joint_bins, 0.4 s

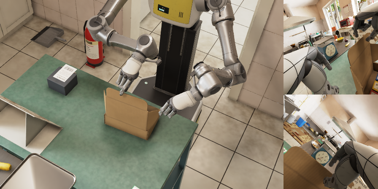R joints 72 21 -63 94 10 -94 72, 753 34 1118, 43 -17 -89, 90 2 44, 18, tips 15 26 134, 17 75 135, 7 46 79, -11 43 71. L joints 44 39 -9 96 67 -75 8, 749 243 1087, 8 -38 -92, -85 45 -26, 30, tips 13 -18 134, 17 -82 135, 7 -47 80, -11 -43 72. Torso joints 753. Base. Camera 1736 526 2362, -61 -25 -75, -43 90 5

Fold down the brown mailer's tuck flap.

124 127 124 125 124 132 131 44 128 128 128 128 128 128 128 128 128 128 128 128 128 128 128 128 128 128 128 73 128 128 128 128 128 128 128 128 128 128 128 128 128 128 128 128
